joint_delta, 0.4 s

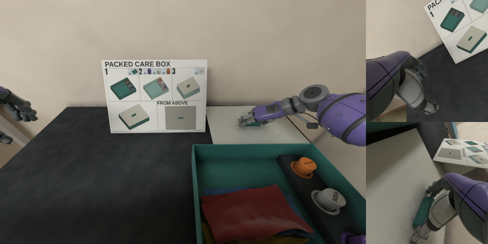R joints 96 54 -67 63 117 -60 -107, 635 -319 33, 48 1 -88, -2 100 0, 93, tips 15 -7 124, 23 101 126, 6 100 126, -10 40 66. L joints 150 98 -96 126 78 -80 36, 419 398 218, 0 0 -100, -99 -15 0, 60, tips 15 -9 124, 21 -84 126, 4 -84 126, -12 -85 121. Torso joints 356. Base. Head 0 42. Camera 191 0 441, 74 0 -67, 0 -100 0

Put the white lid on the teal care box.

R501500499500501500500491t500505500i500496500m500496500r500500500 Lt500501500i500501500m499499499 E500499
